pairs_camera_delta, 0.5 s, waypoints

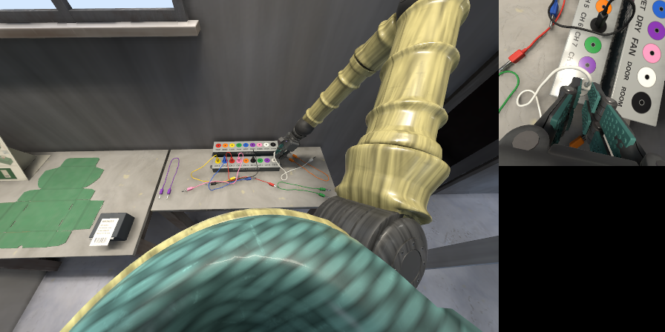R 170 -64 958, -40 54 74, -3 -82 58, 13. Base. Head -30 54. Camera 836, 0 -58 -81

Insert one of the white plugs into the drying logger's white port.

position x=-1 y=+13 z=+18 rotation rx=+0.5 ry=+7.3 rz=-4.9 grip=-13 | base forward=+0 left=+0 turn_left=-0.1 | head pan=+0.2 tilt=-0.1
